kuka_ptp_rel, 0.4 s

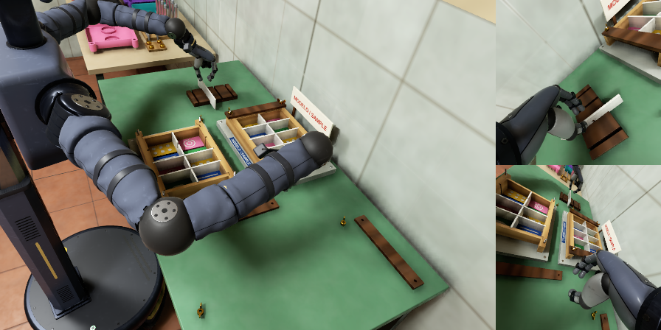R joints 60 87 -52 89 119 -76 -56, 460 -474 172, 0 0 -100, 57 82 0, 30, tips 15 24 124, 24 69 125, 6 69 125, -10 40 66, -21 39 60. L joints 83 45 -89 95 62 -57 41, 626 178 96, 0 0 -100, -96 28 0, 19, tips 15 -30 125, 24 -64 125, 7 -64 126, -10 -40 66, -21 -39 59. Torso joints 656. Base. Camera -32 -884 801, 48 55 -68, 80 -60 9

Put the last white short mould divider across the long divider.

R: GRIP(29.8)
L: PTP_REL {A1 -0.91, A2 -0.25, A3 -0.13, A4 -3.36, A5 -1.26, A6 0.09, A7 1.71}
